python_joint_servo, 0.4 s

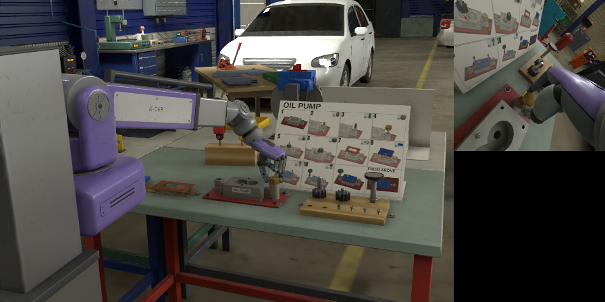R joints 16 78 114 -37 -67 80, 637 -265 72, 0 0 -100, 11 -99 0, 7, tips 11 28 121, 17 67 123, 7 33 70, -8 29 64, -17 31 56. Torso joints 659. Base. Camera -775 -639 563, 90 34 -27, 34 -94 -3
arm.servo_j([0.274, 1.357, 0.114, -0.648, -1.168, 1.396])
arm.gripper.move(0.007)
arm.move_thumb(0.011, 0.028, 0.121)
arm.move_index(0.017, 0.067, 0.123)
arm.move_middle(0.007, 0.033, 0.070)
arm.move_ring(-0.008, 0.029, 0.064)
arm.move_little(-0.017, 0.031, 0.056)
torso.move(0.659)
base.move(0.000, 0.000, 0.000)

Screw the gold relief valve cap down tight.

arm.servo_j([0.277, 1.358, 0.110, -0.644, -1.152, 1.372])
arm.gripper.move(0.009)
arm.move_thumb(0.012, 0.027, 0.122)
arm.move_index(0.016, 0.068, 0.123)
arm.move_middle(0.007, 0.032, 0.071)
arm.move_ring(-0.008, 0.028, 0.064)
arm.move_little(-0.017, 0.031, 0.057)
